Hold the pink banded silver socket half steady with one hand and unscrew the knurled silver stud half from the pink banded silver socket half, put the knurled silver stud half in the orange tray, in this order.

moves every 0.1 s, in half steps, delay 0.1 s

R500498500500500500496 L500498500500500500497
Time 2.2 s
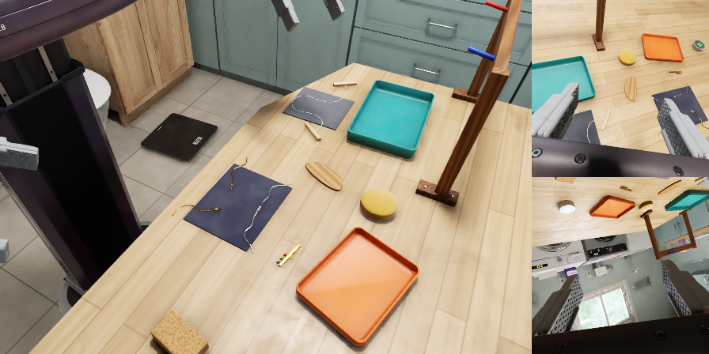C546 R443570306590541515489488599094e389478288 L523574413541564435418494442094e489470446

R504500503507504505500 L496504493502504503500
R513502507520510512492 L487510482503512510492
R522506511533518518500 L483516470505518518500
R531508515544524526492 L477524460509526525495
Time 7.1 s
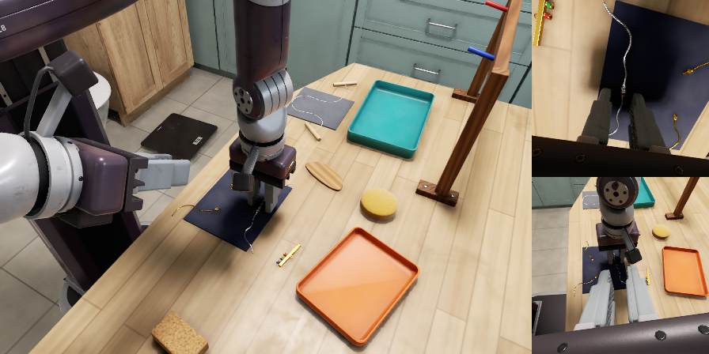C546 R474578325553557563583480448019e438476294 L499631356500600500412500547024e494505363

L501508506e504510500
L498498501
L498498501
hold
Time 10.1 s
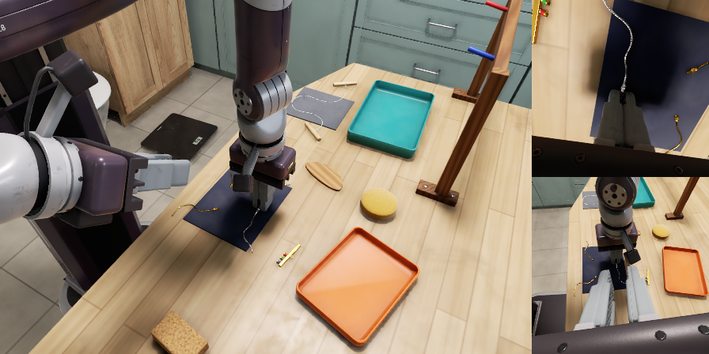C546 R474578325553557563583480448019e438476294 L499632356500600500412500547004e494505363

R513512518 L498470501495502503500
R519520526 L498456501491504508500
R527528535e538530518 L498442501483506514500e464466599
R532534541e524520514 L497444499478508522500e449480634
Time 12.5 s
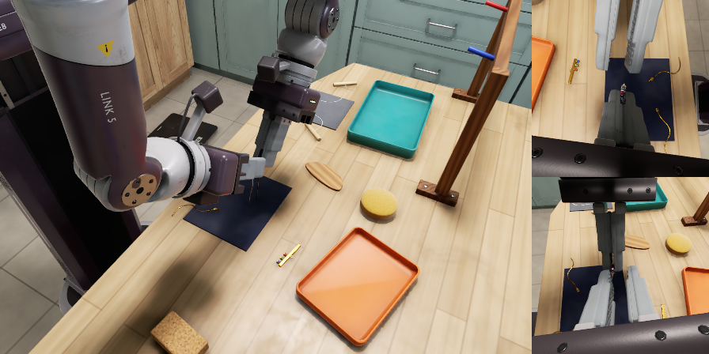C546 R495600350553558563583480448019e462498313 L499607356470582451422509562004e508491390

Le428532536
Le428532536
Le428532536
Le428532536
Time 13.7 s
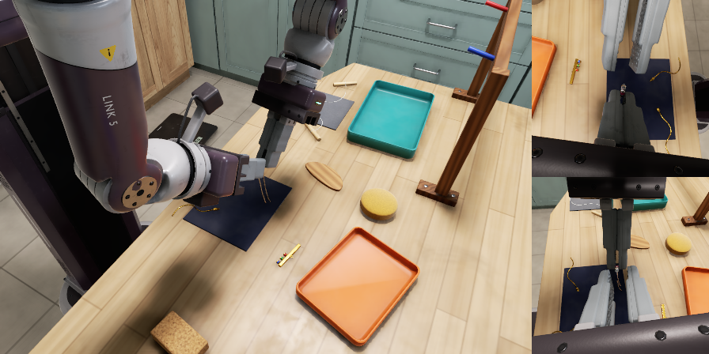C546 R495601349552558563583480448019e463498313 L500608355468582452423507563004e512490387

hold
hold
hold
hold
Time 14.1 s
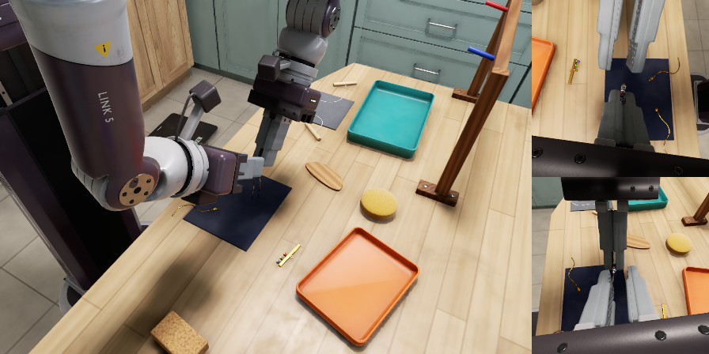C546 R495600349553558563583480448019e463498313 L499607356469582451422508563004e511490388

hold
hold
hold
hold
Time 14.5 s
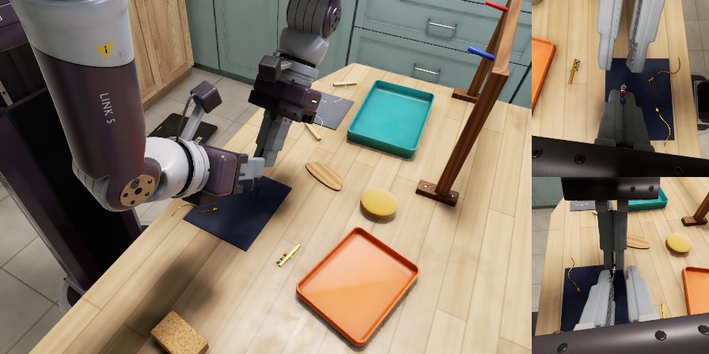C546 R495600349553558563583480448019e463498313 L499607356469582451422508563004e511490388

hold
hold
hold
hold
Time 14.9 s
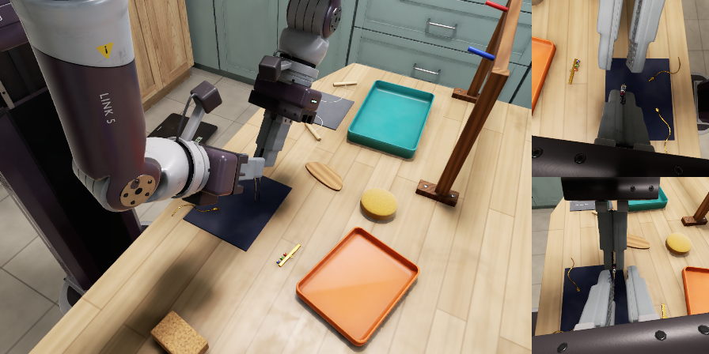C546 R495600349553558563583480448019e463498313 L499607356469582451422508563004e511490388

hold
hold
hold
hold
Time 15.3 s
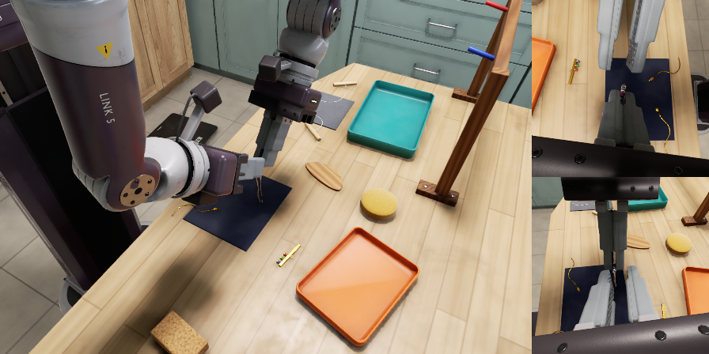C546 R495600349553558563583480448019e463498313 L499607356469582451422508563004e511490388

hold
hold
hold
hold
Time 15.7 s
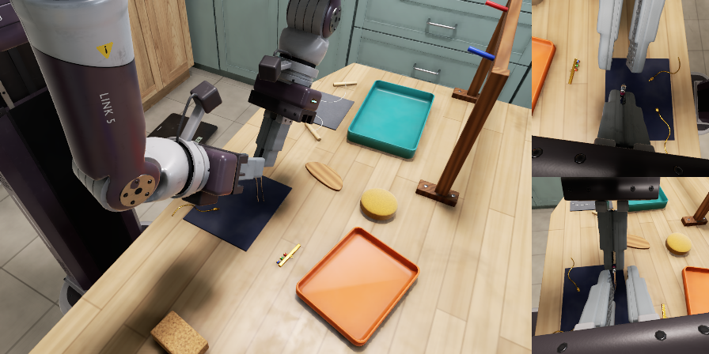C546 R495600349553558563583480448019e463498313 L499607356469582451422508563004e511490388

hold
hold
hold
hold
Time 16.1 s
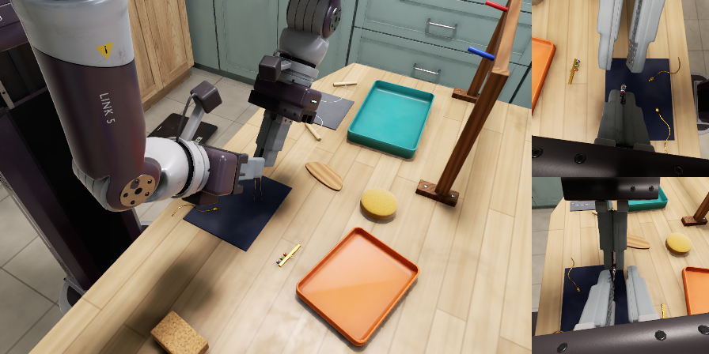C546 R495600349553558563583480448019e463498313 L499607356469582451422508563004e511490388

hold
hold
hold
hold
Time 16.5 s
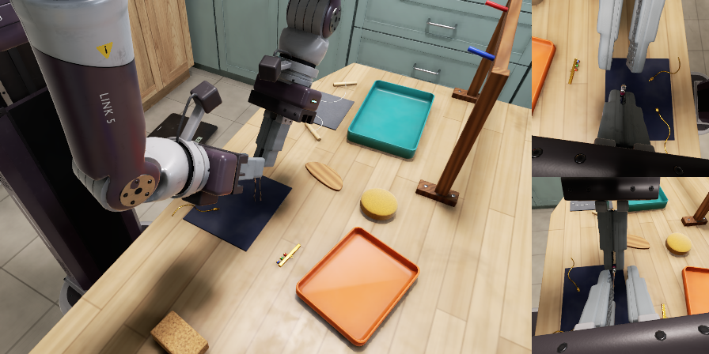C546 R495600349553558563583480448019e463498313 L499607356469582451422508563004e511490388

R498502505 L498498501500498500500
R497504511500500500497 L498498501499496498500
R497506515 L498498501496494497500
R501508518 L498498501496494497500
R504508516 L498498501496494497500
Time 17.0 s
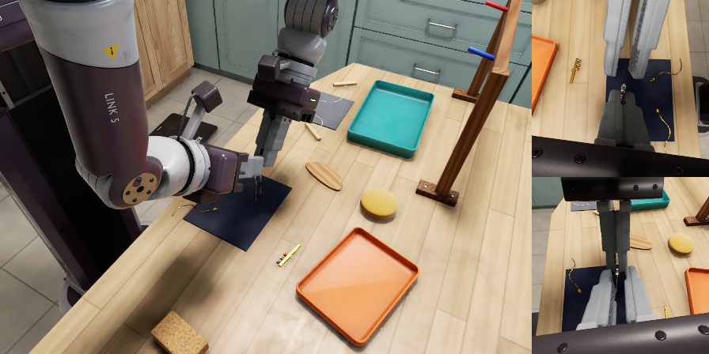C546 R495601352552558563583480448016e464499315 L499607356472581449420510560004e510490388

R505508513500500500497
R503506510 L497498499499496498500
R503502505
hold
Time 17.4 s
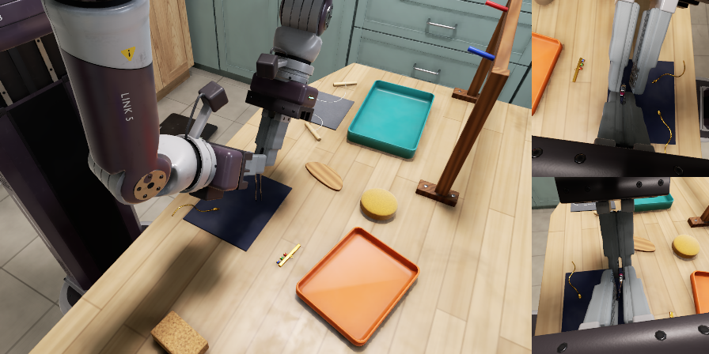C546 R496603354552558563583480448013e465501318 L499607356475581447419512557004e510490389

hold
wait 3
L496500500
hold
L497498499
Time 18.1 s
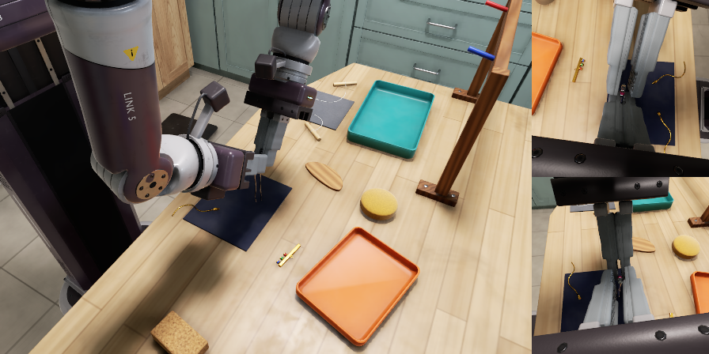C546 R496603354552558563583480448013e465501318 L499607356475581447419512557004e510491388

hold
hold
hold
hold
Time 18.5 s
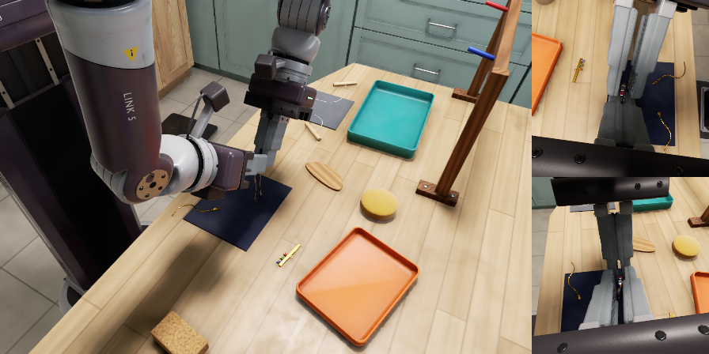C546 R496603354552558563583480448013e465501318 L499607356475581447419512557004e510490388

hold
hold
hold
R497500499
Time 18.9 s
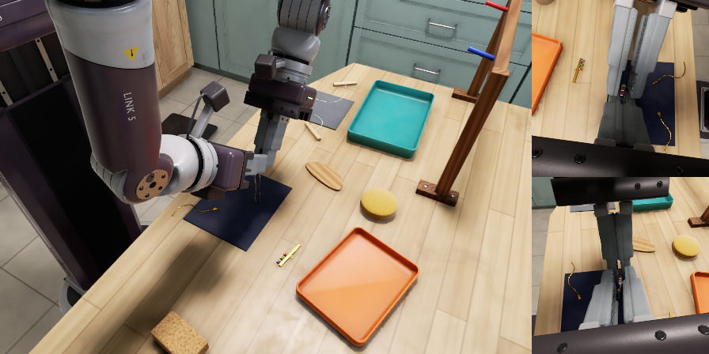C546 R496603354552558563583480448013e465501318 L499607356475581447419512557004e510490388

R496502500500500500487
hold
hold
hold
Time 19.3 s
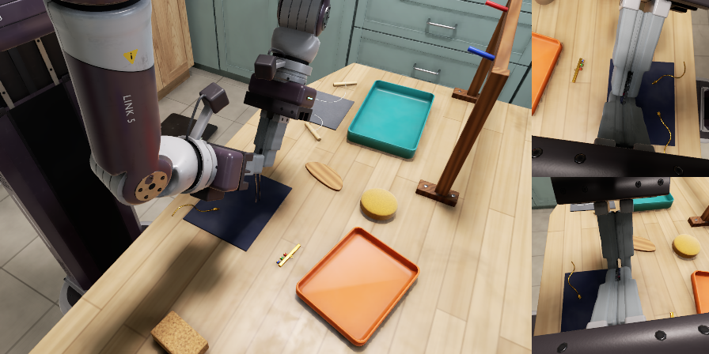C546 R496604354552558563583480448003e465501317 L499607356475581447419512557004e510491388

R497498499496496493500
R497498499474474471500
R497498499454450448500
R498498501444440437500
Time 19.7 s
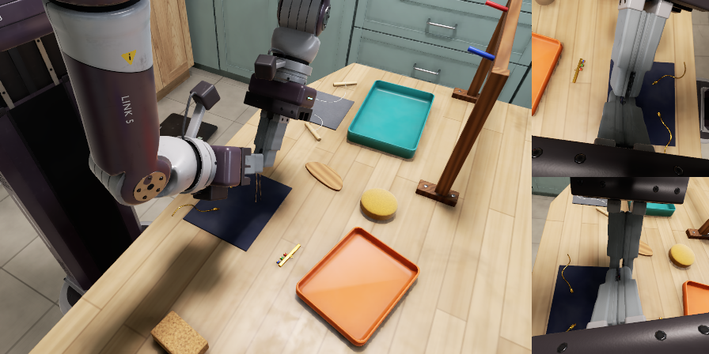C546 R496604354553557563584454471003e465501317 L499607356475581447419512557004e510491388

R497498499442440434500
R497498499441438432500
R497498499442438434500
R499498498442438434500
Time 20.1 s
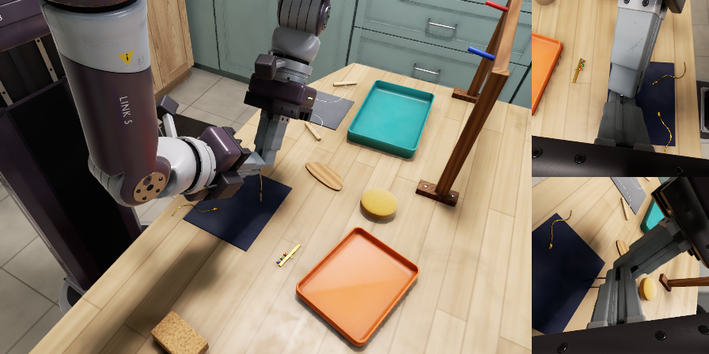C546 R496604354553557563548419533003e464502318 L499607356475581447419512557004e510490388

R500498500442440434500
R500496500442440434500
R498496501441438432500
R497496499442440434500
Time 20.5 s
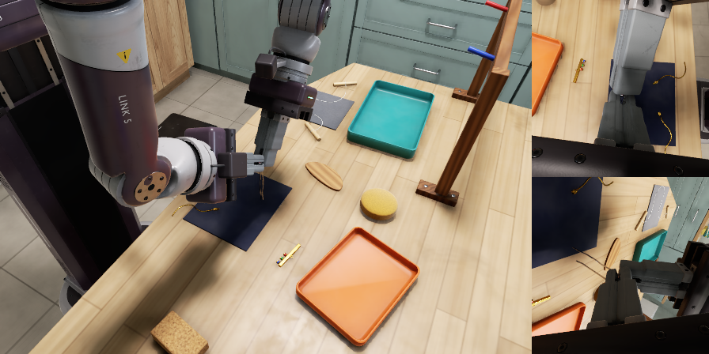C546 R496604354553557563481436574004e463502318 L499606356475581447419512557004e510490389

R499496498442438434500
R500496500442438434500
R498496501444440433500
R498496501444440433500
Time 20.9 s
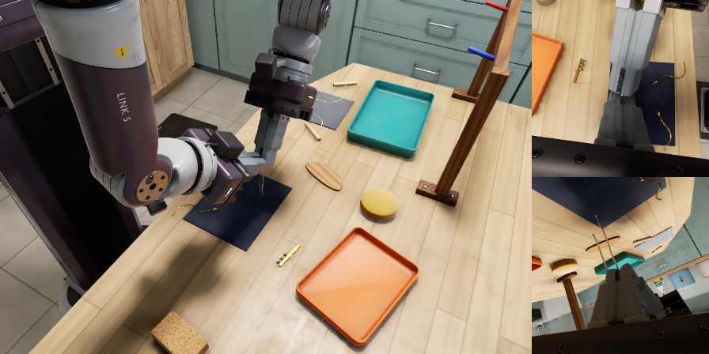C546 R496604354552557563426493567004e461502319 L499606356475581447419512557004e510490389

R497496499442438434500
R497496499441438432500
R498496501444438433500
R498496501443438431500
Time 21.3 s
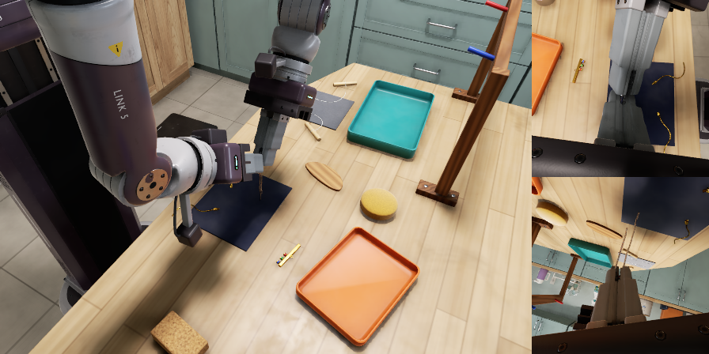C546 R496604354552558563416549525004e460502319 L499606356474581447419512557004e510490389

R497496499444440433500
R496496500444440433500
R496496500442438434500
R496496500442438434500
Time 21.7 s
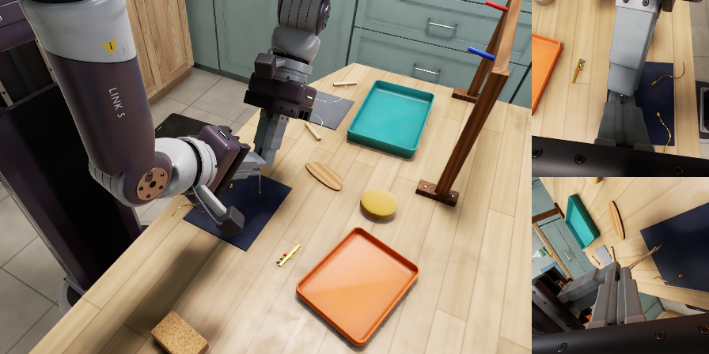C546 R496604354552558563463582456004e457502320 L499606356474581447419512557004e510490389

R497496499444438433500
R497496499444438433500
R497496499447444438500
R496498500467464461500
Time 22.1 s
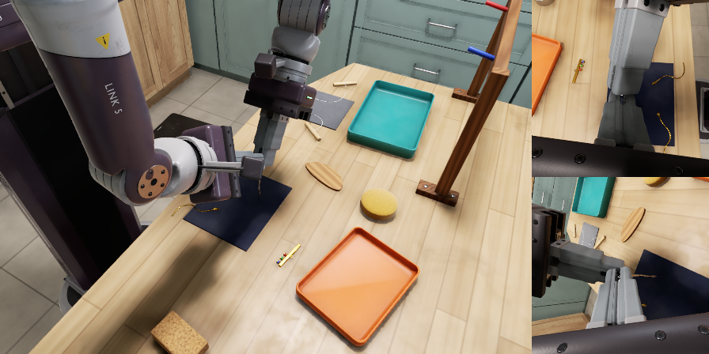C546 R496603354553558563529557423003e454502321 L499606356474581447419512557004e510490389

hold
R497498499499498498500
hold
hold
